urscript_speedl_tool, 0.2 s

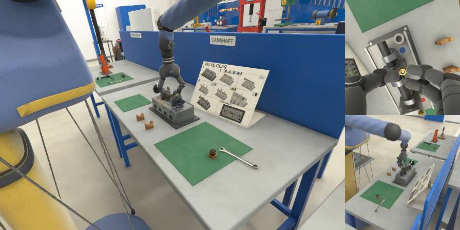R -40 389 966, 1 100 0, -99 1 -11, 11, tips 0 -17 159, 15 17 160, -15 16 160. Camera 539, -5 47 88, 100 10 0

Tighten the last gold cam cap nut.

speedl(in_tool([0.002, 0.012, -0.002, 0.00, 0.00, -1.82]), a=5)
rq_move(237)
set_thumb([0.000, 0.000, 0.000])
set_index([0.000, 0.000, 0.000])
set_middle([0.000, 0.000, 0.000])
